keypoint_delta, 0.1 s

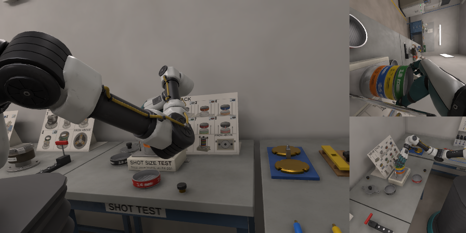R -115 177 950, -20 76 62, -97 -9 -21, 96, tips 15 -10 123, 21 105 124, 4 103 126, -13 96 122, -28 96 106. Base. Camera 367, -2 17 99, 99 11 0

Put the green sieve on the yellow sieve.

R500505500488498498511500503t502546502i498472505m502482499r500500500
